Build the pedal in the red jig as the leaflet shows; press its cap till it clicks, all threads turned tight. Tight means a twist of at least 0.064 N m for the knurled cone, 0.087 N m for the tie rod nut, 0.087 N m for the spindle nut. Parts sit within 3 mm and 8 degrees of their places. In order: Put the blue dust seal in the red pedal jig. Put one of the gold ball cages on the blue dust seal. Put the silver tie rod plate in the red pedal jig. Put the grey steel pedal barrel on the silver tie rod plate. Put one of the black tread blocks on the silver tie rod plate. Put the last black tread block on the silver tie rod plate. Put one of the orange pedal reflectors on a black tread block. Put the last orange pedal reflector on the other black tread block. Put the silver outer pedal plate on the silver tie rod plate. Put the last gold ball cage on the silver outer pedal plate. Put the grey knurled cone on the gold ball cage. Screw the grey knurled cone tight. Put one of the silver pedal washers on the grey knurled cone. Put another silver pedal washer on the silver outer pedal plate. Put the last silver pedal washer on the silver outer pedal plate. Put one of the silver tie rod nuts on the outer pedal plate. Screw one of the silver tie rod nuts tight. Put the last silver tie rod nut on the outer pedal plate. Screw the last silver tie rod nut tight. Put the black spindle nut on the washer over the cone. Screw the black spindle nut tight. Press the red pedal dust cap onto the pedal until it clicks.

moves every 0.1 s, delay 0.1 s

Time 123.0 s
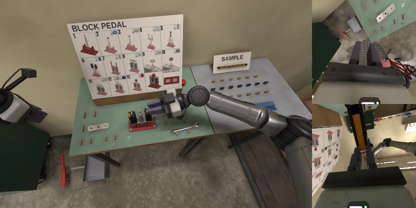C561 R492619310405526485516501401015e610610281 L403607298509598514584500446021e355569222 E492560

R500500500500500500510
R500500500500500500506
hold
R500500500
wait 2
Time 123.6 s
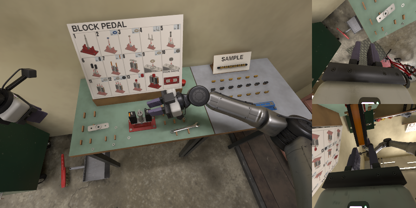C561 R492619310405526485516501401021e610610281 L403607298510598514584500446021e355569222 E492560

R504499500500499499500
R512498501500496497500
R522496502502488492500
R530496502505477486500
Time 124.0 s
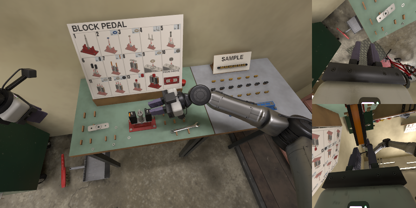C561 R494619310405528483518500402021e611609281 L403607298509598514584500446021e355569222 E492560

R537495502509468481500
R541495503512463479500
R544494504515461479500 L503502501499502501514
R545494504517461481500 L508506501498505501500
